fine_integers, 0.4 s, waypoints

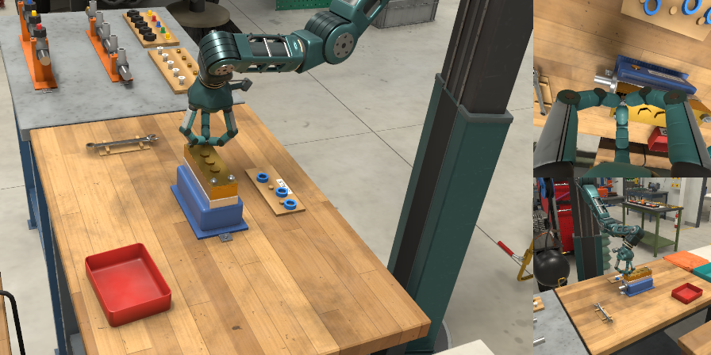R 529 167 119, 5 2 -100, -5 100 1, 9, tips 0 -12 136, 12 7 137, -10 6 137. Base. Camera 582 1321 807, -14 -82 -55, -99 10 9
52948,16661,11870,-808,30895,231,887,0,-1240,13588,1220,704,13696,-1015,586,13673,0,0,0

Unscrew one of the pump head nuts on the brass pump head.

52875,16639,11634,-13806,27664,2,0,0,-839,13366,404,195,13193,-429,294,13241,-13,0,2
